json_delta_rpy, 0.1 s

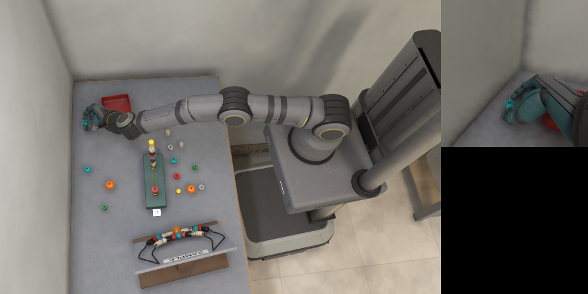R 721 -231 773, 67 0 -74, 0 -100 0, 20, tips 13 17 105, 13 61 106, 5 37 62. Base. Camera 570 431 1959, -19 -38 -90, -97 22 11

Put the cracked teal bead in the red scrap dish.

{"arm": {"grip": 0.18, "thumb": {"thumb_x": 0.0, "thumb_y": 2.3, "thumb_z": 0.0}, "index": {"index_x": 0.1, "index_y": -2.8, "index_z": 0.0}}}
